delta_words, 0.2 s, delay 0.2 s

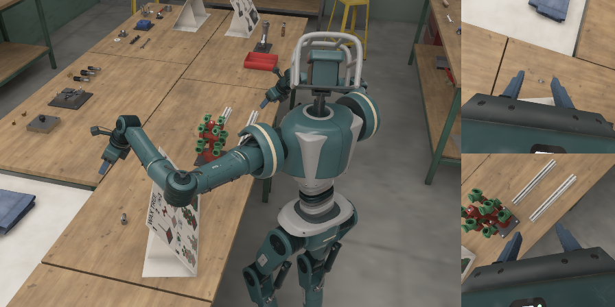R 181 999 1722, -38 82 42, 75 1 67, 69. L -416 948 1198, -49 86 10, 19 0 98, 54. Base. Camera 1283, 1 60 80, 100 -1 0

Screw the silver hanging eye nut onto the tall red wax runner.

R right 0 tipaway 0 L right 0 tipaway 0 B494526439
